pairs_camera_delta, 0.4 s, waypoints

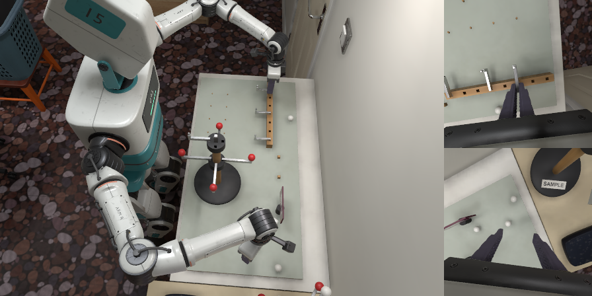R 100 314 1060, 0 49 87, -61 69 -39, 76. L 206 -250 1453, 1 50 87, 11 -86 50, 7. Base. Camera 1235, 0 -50 -87

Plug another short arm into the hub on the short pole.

R: position x=+0 y=+0 z=+0 | L: position x=-22 y=-17 z=-125 rotation rx=+0.3 ry=+12.7 rz=+24.0 grip=-7 | base forward=+0 left=+0 turn_left=+0.0
